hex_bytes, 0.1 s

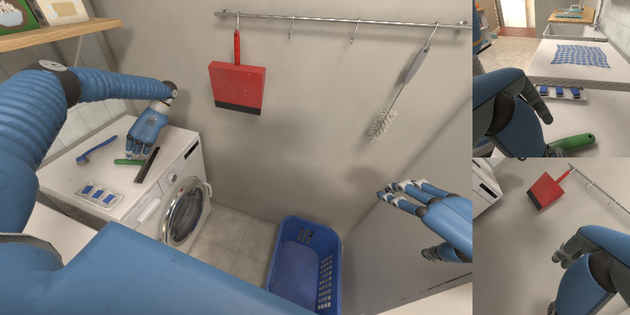R 491 514 275, 15 82 55, -43 -45 78, 154, tips 26 -17 196, 37 167 198, 7 168 200, -22 168 194. L -468 573 663, -53 85 2, 3 0 100, 32, tips 27 -35 198, 27 -115 200, 11 -70 120, -18 -65 106. Camera 658, 0 68 73, 100 0 0

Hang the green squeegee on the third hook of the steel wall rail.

8008008008008008000008008008008008008008008008008008008007FB7EE894800800800CA9800800800800800800800800800800800800
